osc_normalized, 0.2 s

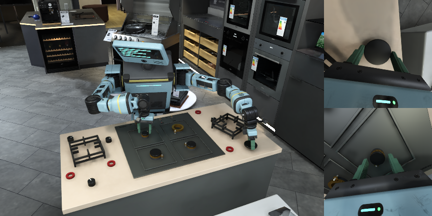R 461 -43 921, 0 -1 -100, -18 -98 1, 57. L 617 583 900, 4 20 -98, 98 -19 0, 75. Base. Camera 1756 -49 1812, -87 8 -49, 9 100 0

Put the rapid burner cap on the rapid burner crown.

[0.073, -0.171, 0.086, 0.001, 0.001, 0.052, -0.03, -0.029, -0.051, 0.205, -0.001, 0.003, 0.042, -0.16, 0.000, 0.000, 0.000]
